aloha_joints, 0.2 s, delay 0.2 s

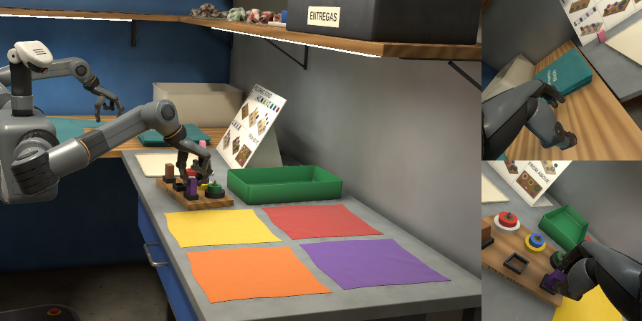R joints -46 87 66 127 89 -73 27, 442 -436 75, 0 0 -100, 100 -3 0, 15, tips 17 29 124, 25 60 125, 6 61 124, -14 42 57. L joints 82 135 -71 118 -68 61 -172, 420 398 103, 1 0 -100, -100 -5 -1, 65, tips 17 -6 124, 27 -87 124, 6 -88 124, -13 -40 67. Torso joints 376. Base. Camera -193 -1966 549, 44 86 -24, 89 -44 5
[1.435, 2.364, -1.237, 2.062, -1.191, 1.065, -3.010, 0.67, 0.017, -0.006, 0.124, 0.027, -0.087, 0.124, 0.006, -0.088, 0.124, -0.013, -0.040, 0.067, -0.797, 1.519, 1.145, 2.215, 1.560, -1.277, 0.480, 0.16, 0.017, 0.029, 0.124, 0.025, 0.060, 0.125, 0.006, 0.061, 0.124, -0.014, 0.042, 0.057, 0.376, 0.000, 0.000, 0.000]

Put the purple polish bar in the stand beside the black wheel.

[1.435, 2.363, -1.237, 2.061, -1.192, 1.066, -3.009, 0.67, 0.017, -0.006, 0.124, 0.028, -0.087, 0.124, 0.006, -0.088, 0.124, -0.013, -0.040, 0.067, -0.799, 1.514, 1.140, 2.220, 1.553, -1.270, 0.481, 0.00, 0.020, 0.046, 0.119, 0.024, 0.049, 0.121, 0.006, 0.055, 0.122, -0.013, 0.042, 0.057, 0.376, 0.000, 0.000, 0.000]
